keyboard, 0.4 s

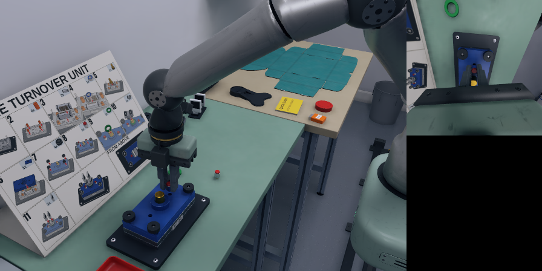R -67 525 617, 0 100 0, 95 0 -32, 12. Base. Camera 1467, 1 54 84, 100 -1 0

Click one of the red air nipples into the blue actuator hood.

> f15 w1 x12
